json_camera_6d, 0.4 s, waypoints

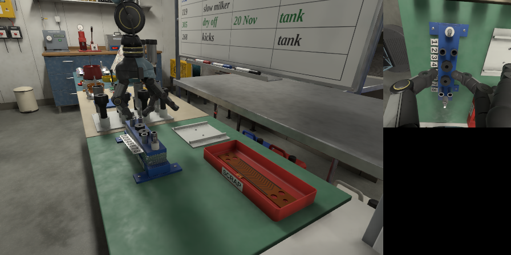R -174 -51 709, -1 92 40, 88 -18 44, 31, tips 0 -34 174, 30 123 158, 0 20 174, -30 120 162. Base. Camera 380, 1 -92 -40
{"arm": {"position": [-0.174, -0.051, 0.709], "rotation": [-0.482, -0.355, 0.801, 0.876, -0.185, 0.445], "gripper": 0.031, "thumb": [0.000, -0.034, 0.174], "index": [0.030, 0.123, 0.158], "middle": [0.000, 0.020, 0.174], "ring": [-0.030, 0.120, 0.162]}, "base": [0.000, 0.000, 0.000]}

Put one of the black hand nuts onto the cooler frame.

{"arm": {"position": [-0.176, -0.015, 0.725], "rotation": [-0.482, -0.355, 0.801, 0.876, -0.185, 0.445], "gripper": 0.048, "thumb": [0.000, -0.036, 0.175], "index": [0.030, 0.125, 0.156], "middle": [0.000, 0.035, 0.178], "ring": [-0.030, 0.126, 0.157]}, "base": [0.000, 0.000, 0.000]}
